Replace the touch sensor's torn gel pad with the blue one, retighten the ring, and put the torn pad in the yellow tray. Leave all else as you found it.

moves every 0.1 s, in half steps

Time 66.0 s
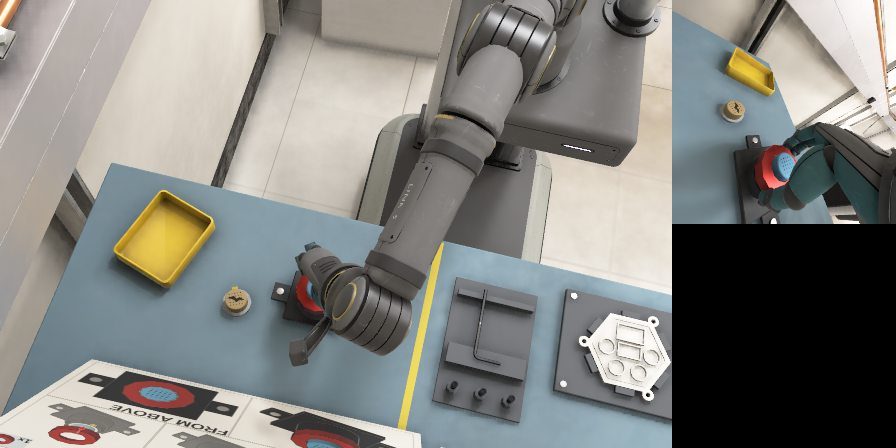C565 R499717329500600499463501593050t511507604i518570605m503570605e548654374

R501498498502476501500t501498500i500501500m500501500
R501498498500444500500t501498500i500502500m500502500
R500498500500404500500t501497500i500502500m500502500e528410547
R500498500500374500500t500493500i500507500m500507500
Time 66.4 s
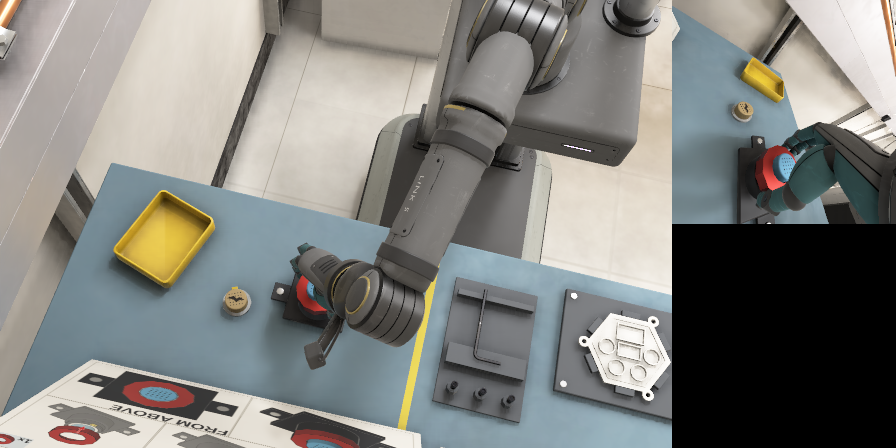C565 R499717329500600500441500581055t512505604i518573605m503572605e551647377

R502498501500354500500t501493500i500508500m500509500
R504498502502348501500i500506500m500507500
R504500502500346500500t501498500i500502500m500503500
R504500502500350500500
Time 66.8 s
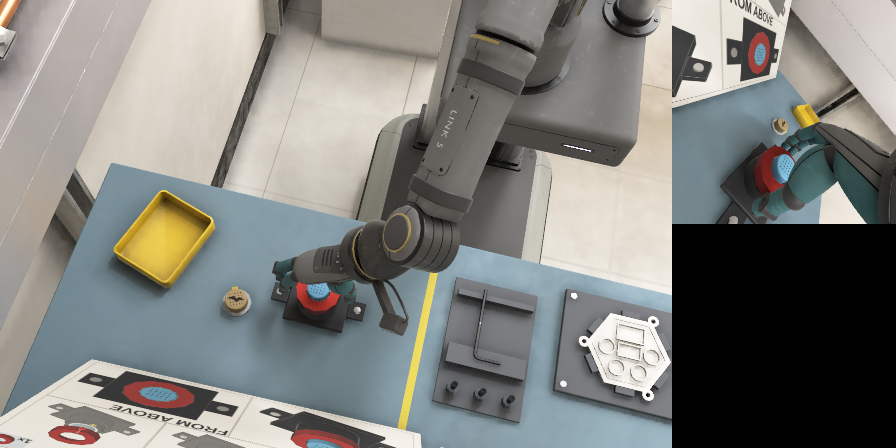C565 R499717329500600500402500519069t513498604i518580606m503580605e556631391

R502500501500358500500t500501500
R502500501500366500500
R500502500500378500500e424496581
R498502499498388499500
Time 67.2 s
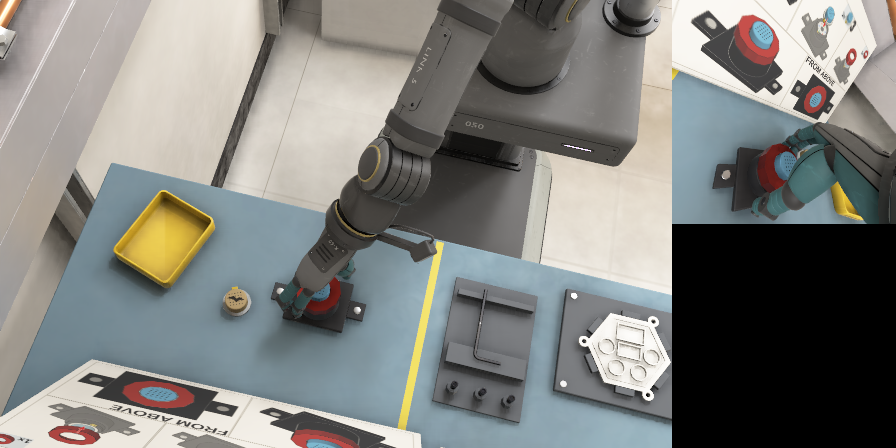C565 R500717329500600502425501434068t513499604i518580606m503580605e551626403

R496500498498392499500
R497496497497382497500
R494490498497368497500
R490486498495356496500
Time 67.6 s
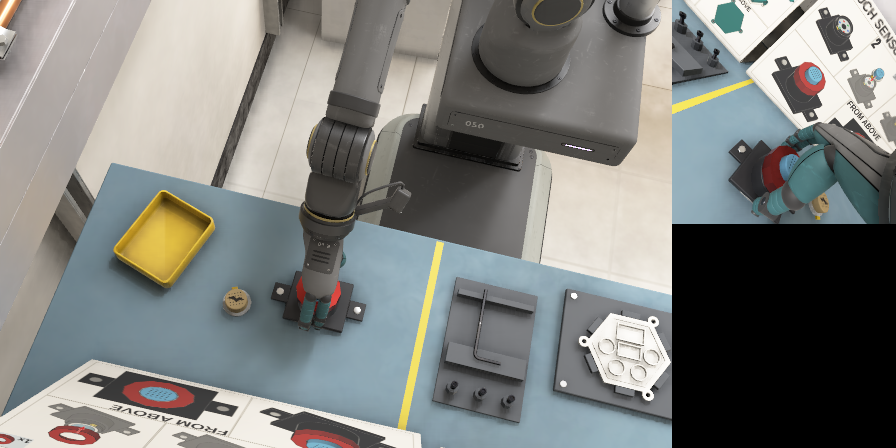C565 R501718329499600503483503402068t513499604i518580606m503580605e528637420

R489486500495350496500
R491494501498346495500
R497500503498346495500
R499502502501358494500
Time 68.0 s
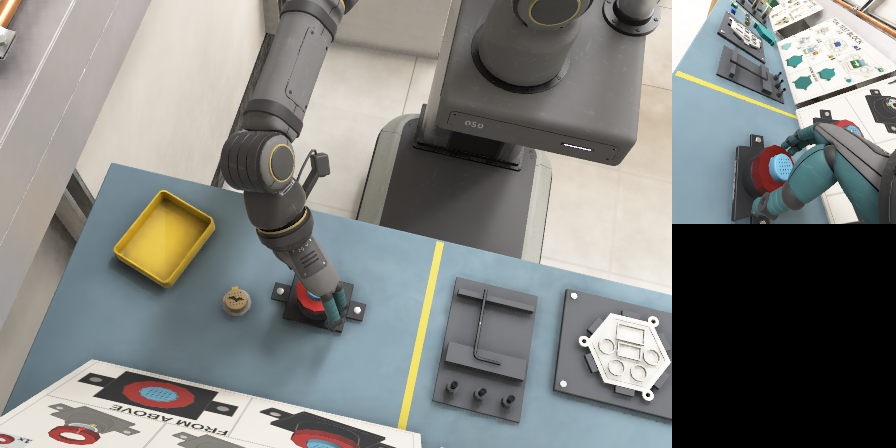C565 R499716329498600500564502423068t513499604i518580606m503580605e513662417

R501502503500378496500t500503500i500499500m501498500
R504502502502416496500t500508500i500493500m501493500
R503502503503454497500t500512500i500489500m500488500
Rt500511500i500489500m500488500
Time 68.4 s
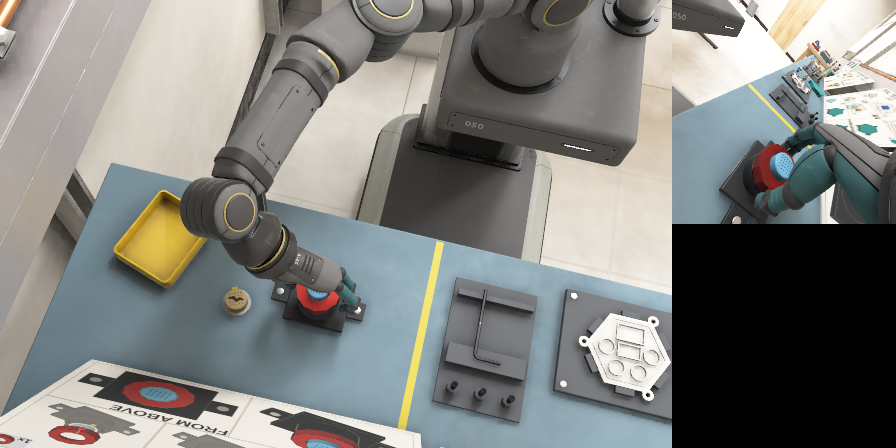C565 R499716329499600499595500468060t513504604i518576606m504576605e517670399

R501502503503496499500t500501500i500496500m500495500
Rt500505500
Rt501521497i500488499m500494498
Rt503537491i500478496m500489497
R500500500t503541488i499474495m500486497
